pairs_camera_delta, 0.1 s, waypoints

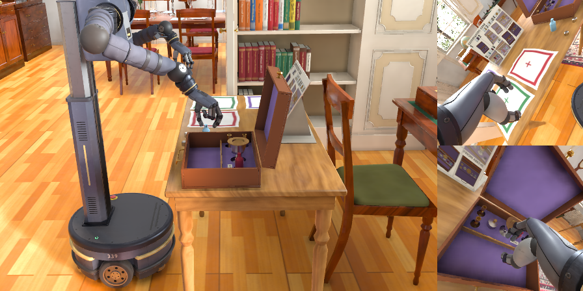R -39 -83 1699, 2 92 38, 99 5 -15, 34, tips 15 22 124, 24 71 126, 6 72 126, -10 40 66, -22 39 60. L -185 -394 2329, 1 92 39, -87 -18 46, 52, tips 15 -13 125, 23 -81 126, 6 -80 125, -10 -40 66, -22 -39 59. Base. Camera 742, -2 -92 -39

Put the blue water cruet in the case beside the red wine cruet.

R: position x=-6 y=-20 z=+61 rotation rx=-0.2 ry=+0.3 rz=-1.0 grip=-1 thumb thumb_x=+0 thumb_y=+0 thumb_z=+0 index index_x=-1 index_y=+0 index_z=-1 middle middle_x=+0 middle_y=+0 middle_z=+0 ring ring_x=+0 ring_y=+0 ring_z=+0 little little_x=+0 little_y=+0 little_z=+0 | L: position x=-1 y=+0 z=+0 rotation rx=+0.3 ry=+0.0 rz=+0.4 thumb thumb_x=+0 thumb_y=+1 thumb_z=+0 index index_x=+1 index_y=+0 index_z=+0 middle middle_x=+0 middle_y=+0 middle_z=+0 ring ring_x=+0 ring_y=+0 ring_z=+0 little little_x=+0 little_y=+0 little_z=+0 | base forward=+0 left=+0 turn_left=+0.0
